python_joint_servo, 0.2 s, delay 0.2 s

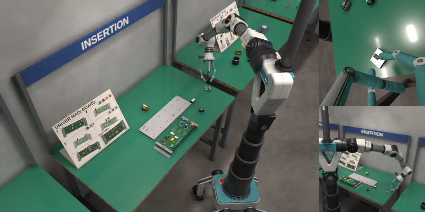R joints 19 84 -77 53 156 -75 28, 148 -632 70, 3 65 -76, -2 -76 -65, 52, tips 0 53 154, 19 11 200, -19 11 200. Torso joints 525. Base. Camera 579 1031 1513, -3 -70 -71, -100 4 0
arm.servo_j([0.336, 1.462, -1.351, 0.930, 2.720, -1.315, 0.492])
arm.gripper.move(0.052)
arm.move_thumb(0.000, 0.053, 0.154)
arm.move_index(0.019, 0.011, 0.200)
arm.move_middle(-0.019, 0.011, 0.200)
torso.move(0.525)
base.move(0.000, 0.000, 0.000)

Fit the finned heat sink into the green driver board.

arm.servo_j([0.331, 1.443, -1.352, 0.914, 2.714, -1.309, 0.491])
